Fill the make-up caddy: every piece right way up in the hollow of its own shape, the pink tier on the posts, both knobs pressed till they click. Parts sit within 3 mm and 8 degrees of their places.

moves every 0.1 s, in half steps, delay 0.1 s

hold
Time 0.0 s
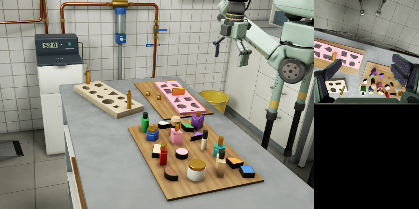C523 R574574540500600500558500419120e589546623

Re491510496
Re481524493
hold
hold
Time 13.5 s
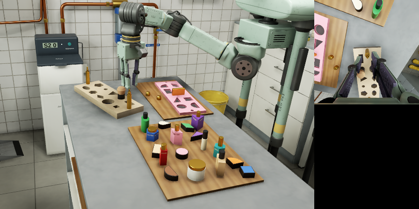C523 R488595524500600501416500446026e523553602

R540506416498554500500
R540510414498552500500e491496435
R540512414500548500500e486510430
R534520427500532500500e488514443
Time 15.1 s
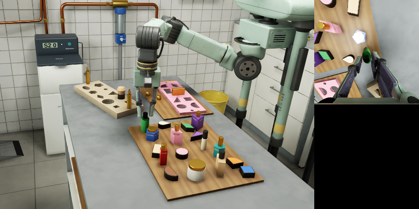C523 R501608495500600500400500493026e519557583

hold
hold
R500500500500500500481
hold
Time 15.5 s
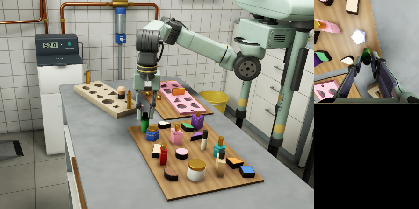C523 R501610495500600500400500493026e519558583

hold
R500500500
hold
hold
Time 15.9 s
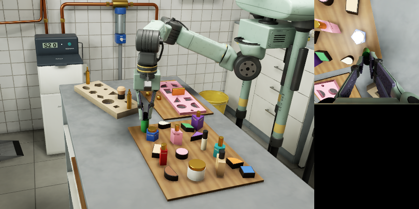C523 R501610495500600500400500493014e519558583

hold
hold
hold
hold
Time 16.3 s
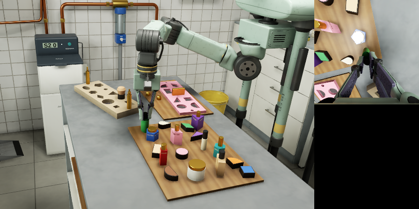C523 R501610495500600500400500493014e519558583

R500478502
R495458507
R479444525
R461444546500498500500
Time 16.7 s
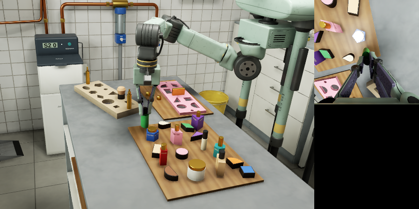C523 R500603497500600500400500493013e520555584

R443452565500492500500
R435468576502486500500
R428480582502484500500
R427488586500484500500
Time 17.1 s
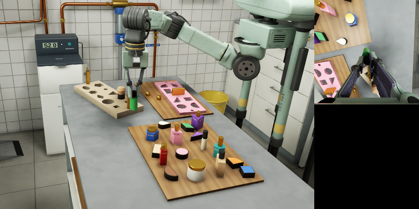C523 R486595512500600500401500484013e521553593

R430494585500484500500
R428498584502484500500
R428500584502484500500
R428500584500484502500
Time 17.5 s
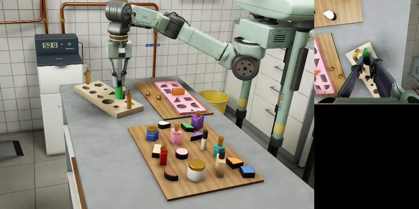C523 R471594530501600500404501473013e522556601

R430500583500484502500
R427500586502484502500
R428502584502484500500
R427504586502484500500
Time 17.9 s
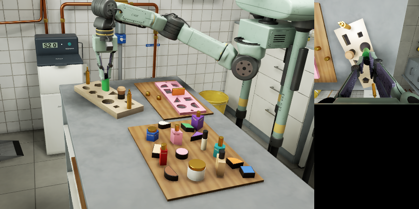C523 R456594548500600500408500462013e522558605

R428506584500484502500
R428510582500484502500
R433516575502488502500
R438522570502490502500
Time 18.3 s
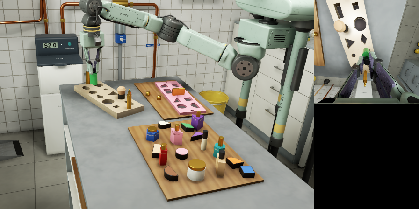C523 R441596566501600499412500452013e520561602

R454528553502494502500
R467530535
R483526515
R493520507
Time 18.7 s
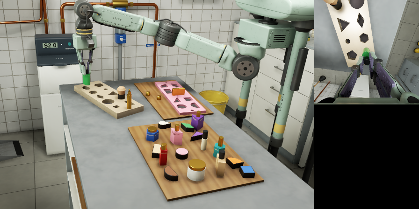C523 R434602574500600500414500450013e518564598

R498512502
R498506500
R500504498
hold
